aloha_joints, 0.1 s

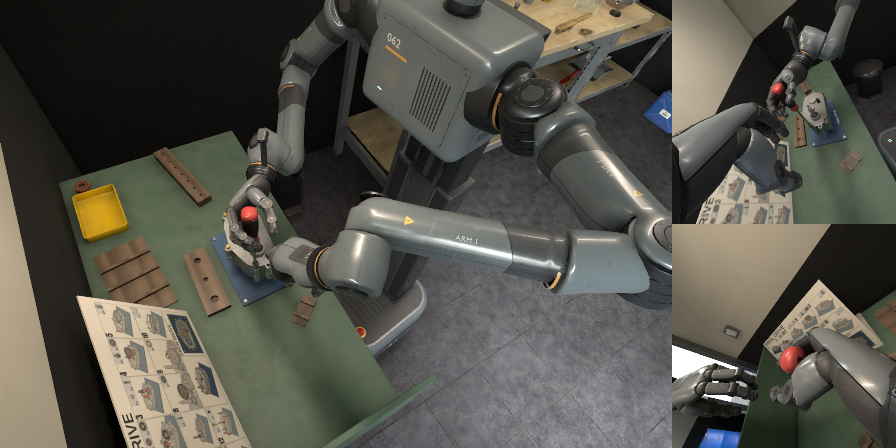R joints 2 40 -45 117 -14 -9 145, 492 15 1147, 14 99 0, 96 -14 -25, 29, tips 17 24 124, 26 69 125, 6 69 125, -15 69 121. L joints 68 83 -70 125 110 -46 -29, 491 140 1165, 0 -1 -100, -22 97 -1, 58, tips 16 -9 124, 27 -84 125, 6 -84 125, -13 -40 67. Torso joints 843. Base. Camera 698 393 1807, -42 -39 -82, -77 62 10
[1.185, 1.456, -1.218, 2.174, 1.915, -0.806, -0.510, 0.60, 0.016, -0.009, 0.124, 0.027, -0.084, 0.125, 0.006, -0.084, 0.125, -0.013, -0.040, 0.067, 0.042, 0.702, -0.793, 2.049, -0.244, -0.162, 2.536, 0.30, 0.017, 0.024, 0.124, 0.026, 0.069, 0.125, 0.006, 0.069, 0.125, -0.015, 0.069, 0.121, 0.843, 0.000, 0.000, 0.000]

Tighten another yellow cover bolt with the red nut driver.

[1.183, 1.458, -1.217, 2.172, 1.920, -0.808, -0.516, 0.61, 0.017, -0.009, 0.123, 0.027, -0.084, 0.125, 0.006, -0.084, 0.125, -0.013, -0.040, 0.067, 0.394, 0.995, -1.046, 1.936, -0.058, 0.222, 2.637, 0.30, 0.017, 0.024, 0.124, 0.025, 0.069, 0.125, 0.006, 0.068, 0.125, -0.015, 0.070, 0.121, 0.843, 0.000, 0.000, 0.000]
